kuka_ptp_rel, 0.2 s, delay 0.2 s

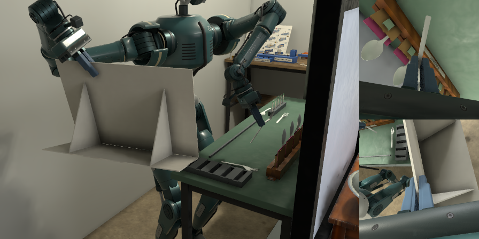R joints 118 108 -76 87 -64 114 -30, 259 -557 392, 37 46 -81, 48 -84 -26, 3. L joints 113 -5 -129 103 77 -65 -11, 449 3 141, 49 20 -85, -77 56 -31, 6. Torso joints 412. Base. Camera 1196 -1065 623, -70 62 -34, 67 74 -1

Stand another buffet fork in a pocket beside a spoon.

R: PTP_REL {A1 0.01, A2 -0.18, A3 0.17, A4 -0.15, A5 -0.01, A6 0.16, A7 0.12}
R: GRIP(0.0)
L: PTP_REL {A1 -0.80, A2 0.10, A3 -0.05, A4 -0.19, A5 -5.26, A6 -3.60, A7 -4.70}
L: GRIP(0.0)
SET_torso({t1 -1.3})
